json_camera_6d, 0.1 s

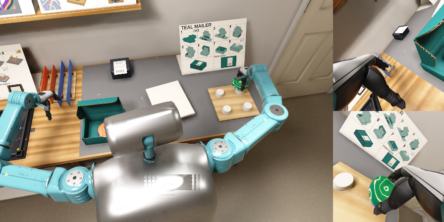R 428 -165 1334, 0 57 82, 2 -82 57, 87, tips 15 -3 125, 22 99 126, 4 98 126. L -548 -16 1124, 0 58 82, -5 82 -58, 96, tips 15 12 123, 21 -104 125, 4 -106 125. Base. Camera 1887, 0 -58 -82
{"right": {"position": [0.428, -0.165, 1.334], "rotation": [-1.000, -0.011, 0.011, 0.016, -0.820, 0.572], "gripper": 0.087, "thumb": [0.015, -0.003, 0.125], "index": [0.022, 0.099, 0.126], "middle": [0.004, 0.098, 0.126]}, "left": {"position": [-0.548, -0.016, 1.124], "rotation": [0.999, 0.042, -0.033, -0.053, 0.816, -0.576], "gripper": 0.096, "thumb": [0.015, 0.012, 0.123], "index": [0.021, -0.104, 0.125], "middle": [0.004, -0.106, 0.125]}, "base": [0.000, 0.000, 0.000]}

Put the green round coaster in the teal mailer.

{"right": {"position": [0.376, -0.151, 1.303], "rotation": [-0.999, 0.043, -0.033, -0.054, -0.815, 0.577], "gripper": 0.072, "thumb": [0.017, 0.039, 0.122], "index": [0.020, 0.070, 0.127], "middle": [0.005, 0.084, 0.125]}, "left": {"position": [-0.548, -0.015, 1.125], "rotation": [0.999, 0.042, -0.033, -0.053, 0.815, -0.577], "gripper": 0.096, "thumb": [0.015, 0.012, 0.124], "index": [0.021, -0.105, 0.124], "middle": [0.004, -0.106, 0.125]}, "base": [0.000, 0.000, 0.000]}
